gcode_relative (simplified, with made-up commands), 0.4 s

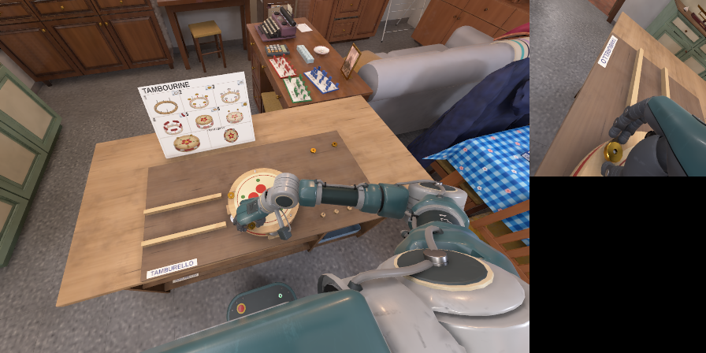R 338 -35 79, 0 -1 -100, 15 99 -1, 30, tips 15 25 124, 23 69 125, 6 69 125, -10 41 64, -21 39 57. Base. Camera 119 -23 722, 52 -14 -84, -27 -96 0

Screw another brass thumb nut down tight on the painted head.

G91 G1 X-0.4 Y-1.1 Z-0.9 A0.1 B0.0 C45.9 S29.6
M100 (ring) 0.0 -0.9 0.7
M100 (little) -1.0 0.9 0.8
